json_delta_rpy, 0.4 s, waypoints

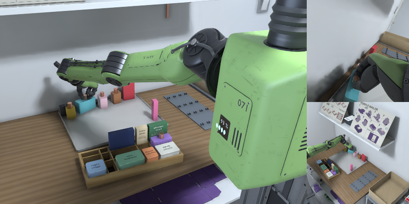R 276 -814 81, 13 -32 -94, -92 -39 0, 11, tips 14 34 124, 24 61 126, 6 60 125, -10 41 57. Base. Camera 404 323 662, -33 -81 -48, -93 36 2

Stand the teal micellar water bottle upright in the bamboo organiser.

{"arm": {"position": {"x": -0.8, "y": 1.0, "z": 51.0}, "rotation": {"roll": 0.0, "pitch": 0.0, "yaw": -0.1}, "grip": 0.00, "thumb": {"thumb_x": 3.2, "thumb_y": 15.7, "thumb_z": -4.9}, "index": {"index_x": -2.0, "index_y": -8.5, "index_z": -2.5}, "middle": {"middle_x": 0.0, "middle_y": -6.5, "middle_z": -3.0}, "ring": {"ring_x": 0.0, "ring_y": 1.5, "ring_z": -1.4}}, "base": {"forward": -0.1, "left": 0.0, "turn_left": 0.0}}
